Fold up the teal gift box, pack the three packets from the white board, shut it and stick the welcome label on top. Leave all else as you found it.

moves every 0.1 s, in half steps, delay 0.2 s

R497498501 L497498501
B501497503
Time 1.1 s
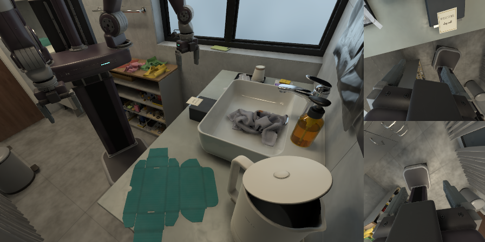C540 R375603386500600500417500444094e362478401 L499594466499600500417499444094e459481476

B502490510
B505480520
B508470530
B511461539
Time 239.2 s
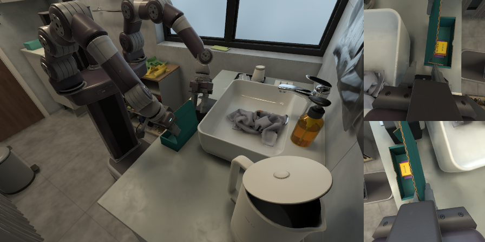C540 R485622373540589524576483437008e420522387 L506622403482585451423519561041e473529464

L492496483498500499496
L500496491
L502496496500500500496
L501496498
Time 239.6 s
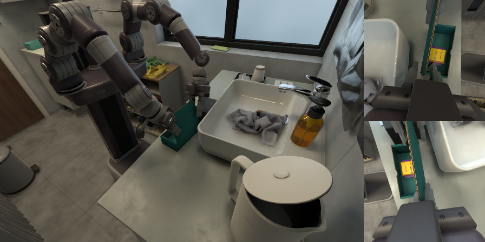C540 R485622373540589524576483437007e420522387 L503622397482585451423519561033e471529461

L498498499500500500496
L497498501
L497498501500500500496
hold
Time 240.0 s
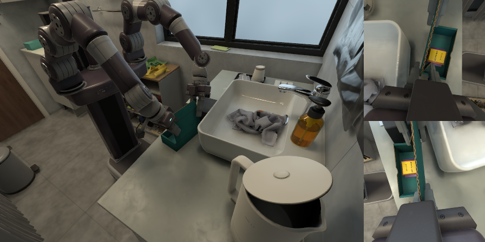C540 R485622373540589524576483437007e420522387 L503621397482585451423519561025e471529461

L499498502498500499496
hold
L499498502500500500496
hold
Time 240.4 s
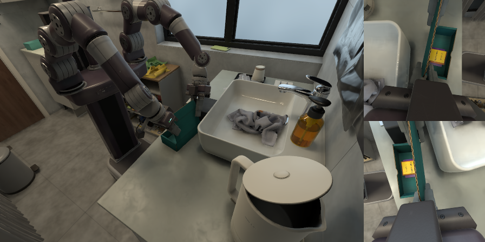C540 R485622374540589524576483437007e420522387 L503621397482585450423519561018e471529461

L497498501500500500496
hold
L497498501500500500497
hold
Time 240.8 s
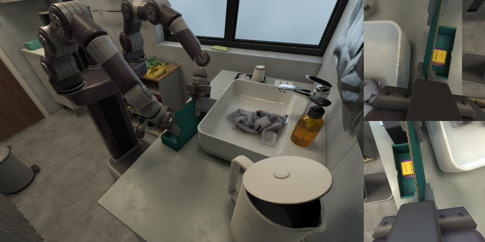C540 R485622374540589524576483437007e420522387 L503621397482585451423519561010e472529461

hold
hold
L500500500498500499497
hold
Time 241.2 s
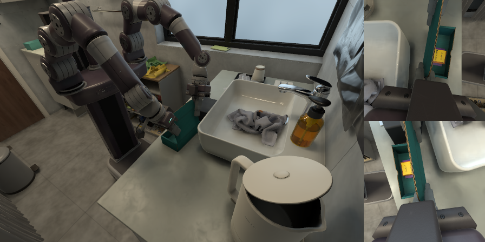C540 R485622373540589524576483437007e420522387 L503621397481585451423518561007e472529461

hold
L497498501
hold
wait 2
R497498501500500500509
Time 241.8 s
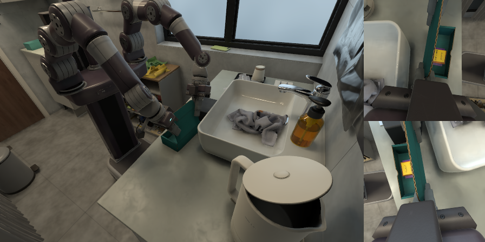C540 R485622373540589524576482437007e420522387 L503621397481585451423519561007e472529461

R498500499
R495502496500500500511
R477504483
R456504472500500500511
R442502457
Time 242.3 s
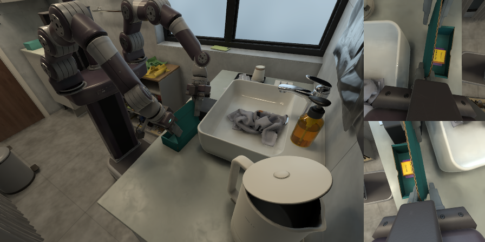C540 R484622373540589524576482437026e419522386 L503621397482585451423519561007e472529461

R440504452501500503500
R452508481505500509500
R466516518510502517505
R490522542510502522500
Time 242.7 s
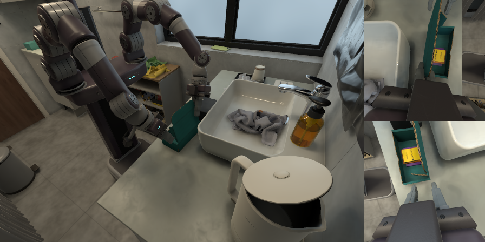C540 R473623364539589524576484437037e414521381 L503621397482585451423519561007e472529461

R509522543510502522512
R511514529507500514500
hold
R499498502500500500500
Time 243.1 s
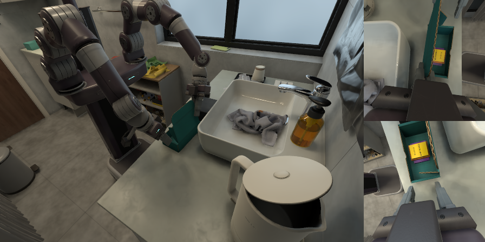C540 R472627370528591530576497435054e418523383 L503621397482585450423519561007e472529461

hold
hold
hold
R508510501500494500500
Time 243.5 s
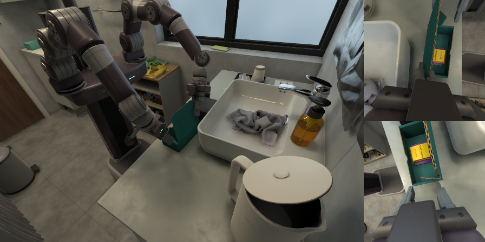C540 R472628372526591531576500436054e419524383 L503621397482585451423519561007e471529461

R516522503500490500500
R512524503
R504520502
R497516501
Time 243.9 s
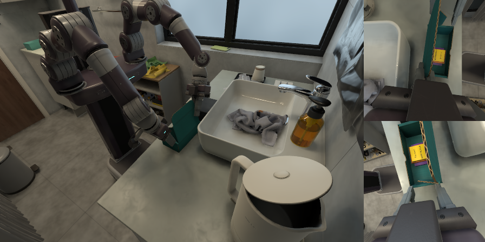C540 R475632372524591532579501439054e421529382 L503621397482585451423519561007e472529461

R497514501
R497514501
hold
R497514501
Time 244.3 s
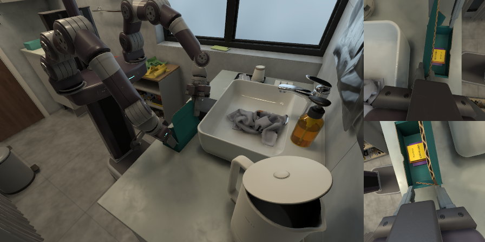C540 R475633372525591533579500439054e422530382 L503621397482585451423519561007e472529461

hold
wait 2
L500498500500498500509
L502498501
L501498507500500500511
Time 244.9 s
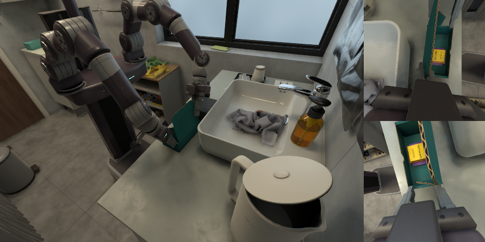C540 R475633372525591533579501439054e422530381 L503621397482585451423519561007e472529460

L510498526
L521496546500500500512
L533488560
L535476559
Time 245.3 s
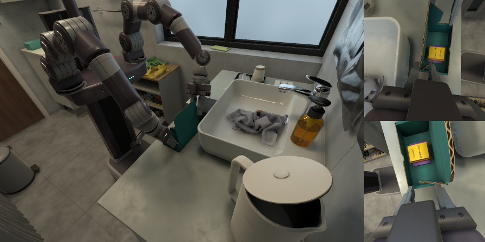C540 R475633372525591533579501439054e422530381 L505621402482585450423519561039e473529463

L527440534
L513404499502500496500
L498390464509496489500
L485400439520490480503
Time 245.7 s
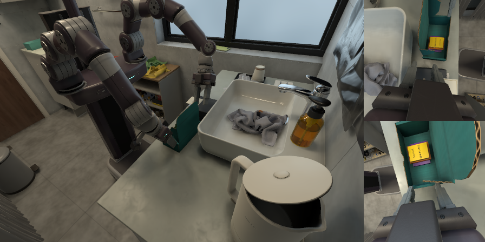C540 R475633372525591533579501439054e422530381 L511612410482585450423519560039e474525468

L470428415525488474500
L458456401524486471500
L454480401521486472500
L457492413519488476500
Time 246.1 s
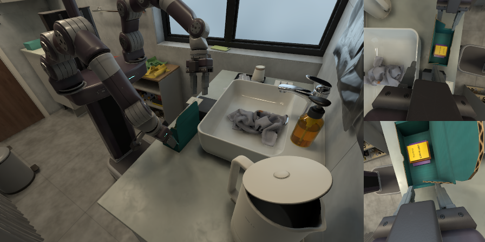C540 R475633372525591533579501439054e422530381 L507595396498592462422523558042e464514464

L472500449511494485500
R498514504 L489500480502498495503
L500498500
hold
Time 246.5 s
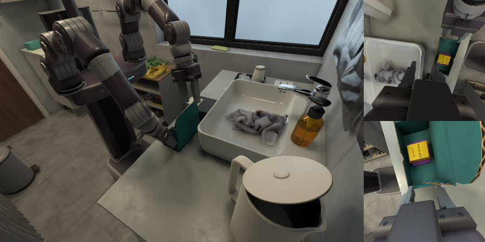C540 R475633372525591533579501439054e422530381 L500594381514595473422528556045e456515452

hold
hold
hold
hold
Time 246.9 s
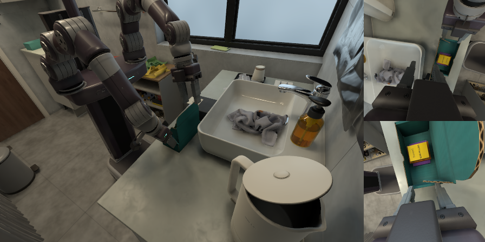C540 R475633372525591533579501439054e422530381 L500594382514595472422528556045e456515452

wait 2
L503512497
L507526494
L507532494
L501530498
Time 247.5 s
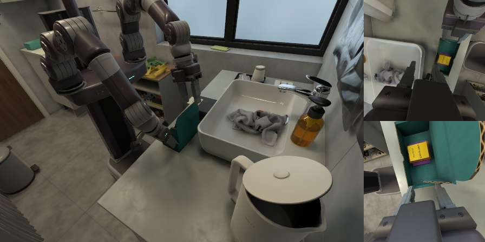C540 R475633372525591533579501439054e422530381 L500594381514595472422528556045e457516452

L490518507
L478514515
L475516517
L478518515
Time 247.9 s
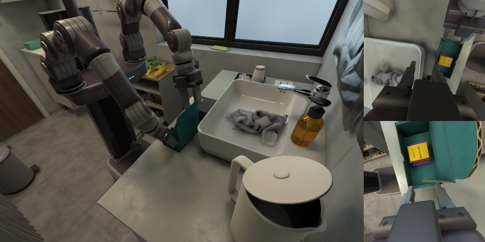C540 R475633372525591533579501439054e422530382 L501599381514595472422528556044e457518451

L487524510502500501500
L494526504
hold
hold
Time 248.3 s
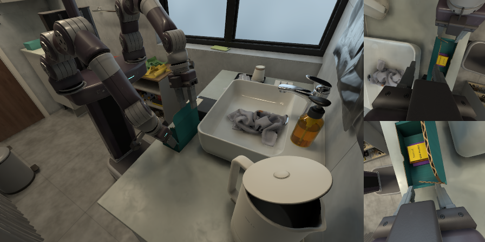C540 R475633372525591533579500439054e422531381 L497600384514595472422528556045e455516452

hold
L498504499
hold
L497508501502500501500
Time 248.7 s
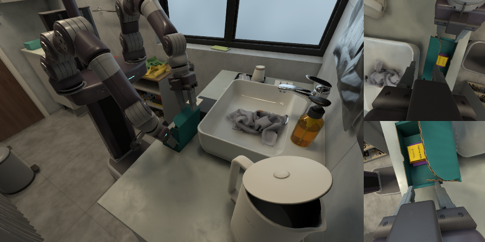C540 R475633372525591533579501439054e422530381 L496603384514595473422527556045e455517452

L498512504503500503500
L494518508502500505500
L488524512502500505500
L477530518504500506500
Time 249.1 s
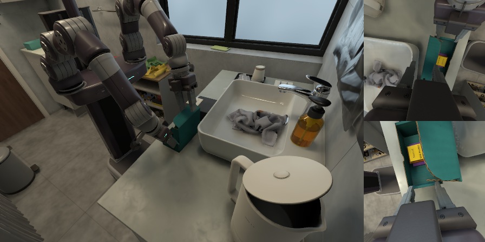C540 R475633372525591533579501439054e422530381 L496604384513596474421526556045e456517451

L468536523508502508489
L467540525508502508500
L471542522506500507500
L477544518504500506500
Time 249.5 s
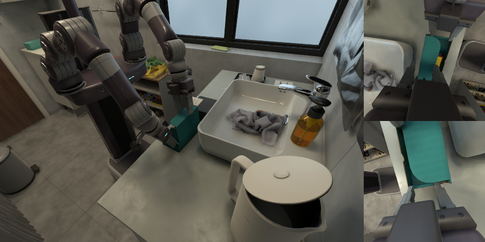C540 R475633372525591533579501439054e422530381 L491611388507597477420519557034e455519451

L480560515506500507503
L490570509
R497516501499498502500 L499578502
R499514502 L502544496
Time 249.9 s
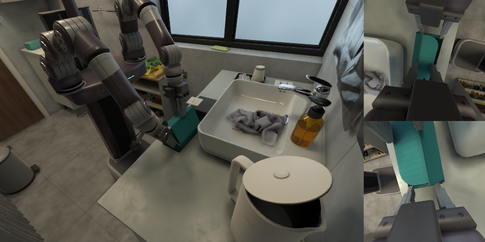C540 R475633372525591532579500439054e422531381 L486615392505598479420517557035e455519451

hold
hold
hold
L503500499500500500497
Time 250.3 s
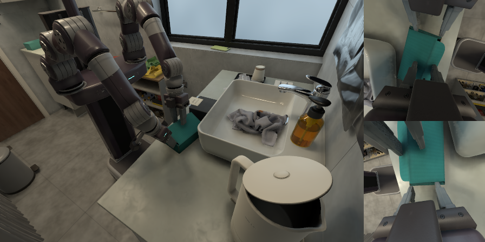C540 R474633372526591532579499439054e421530382 L486626392503598481420514558037e456524449

L501500498500502500500
L495494496501508498500
L488490493502514496518
L483488488502518495500
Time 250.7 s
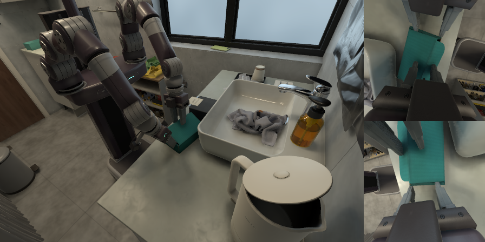C540 R475633372526591532579499439054e421530382 L486625392503598481420514559034e456524449

L480492485502518496525
L488496488
R497510501 L496500494500504500500
R496494500
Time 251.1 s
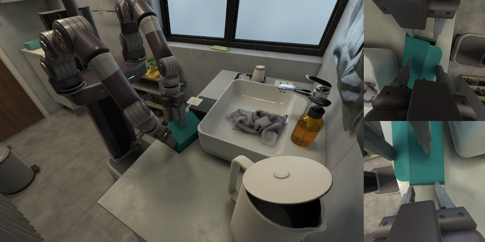C540 R475633372526591532580498439054e422530382 L482623390504598482428516568064e454523448

R498476495501500503500
R515472480502502495500
R531480465505504485476
R541494457504504480500
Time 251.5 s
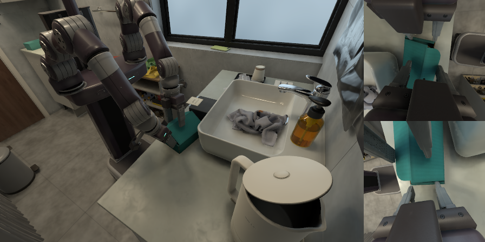C540 R475632371525591533580500439054e421529382 L483624389503598482429515568064e454523447

R546502455505504478460
R551512463505504478478 L499500502
R554518476505504478492
R549526502502504486500
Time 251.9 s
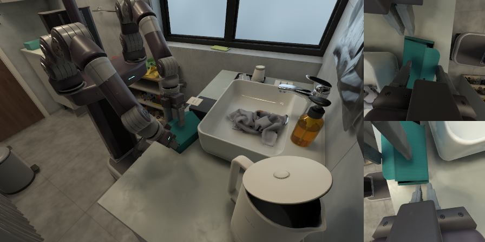C540 R482630363537586535578492437008e421534377 L482623389504598482429515568064e454523448

R543532526
R541534540
R538534538
R524522530
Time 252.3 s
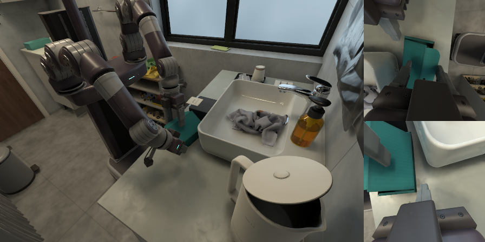C540 R493635362545581536575487436000e424544376 L482623389504598482429515568064e454523448

R506510520
R495502511
R492500508
R496498505
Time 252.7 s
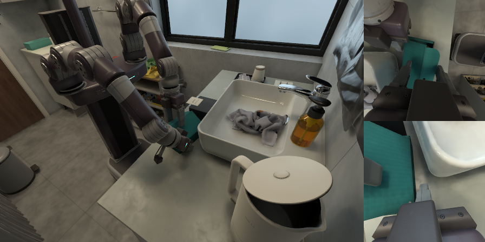C540 R498640369546581536575486435000e428548379 L482623389503598482429515568064e454523448

hold
hold
hold
L495500507
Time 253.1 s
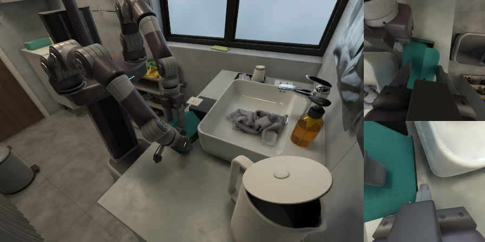C540 R497640369546581536575486435000e428548379 L482623389504598482429515568064e454523448

L491500511500500500484
L489500510
L490502507500500500480
L496508505
L505508498
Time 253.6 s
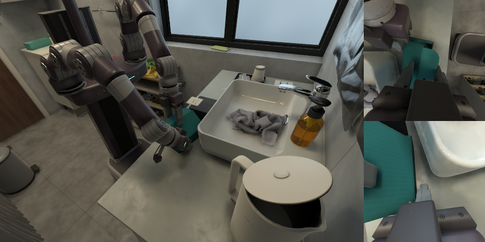C540 R497640369546581535575486435000e428548379 L480623391504598482429515569041e453522449

L510506491
L515508485498498499510
L522508479
R493500510502498501500 L526508475499500497519
